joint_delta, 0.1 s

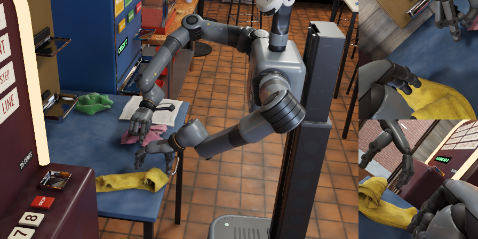R joints 92 41 -106 88 -143 -17 -124, 526 123 840, 12 51 -85, 18 83 53, 0, tips 24 44 81, 23 47 124, 6 44 75, -13 40 67. L joints 80 112 -125 141 -6 -27 97, 447 276 841, 17 -2 -99, -96 20 -17, 85, tips 17 4 124, 28 -97 124, 6 -97 124, -17 -98 121. Torso joints 573. Base. Camera 279 1497 1705, 6 -87 -48, -100 -9 3

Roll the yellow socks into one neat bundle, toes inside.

Rt500500500i500500500m500500500r500500500 L489475498484473495532499t500500500i500501500m500500500r500500500 B500500500
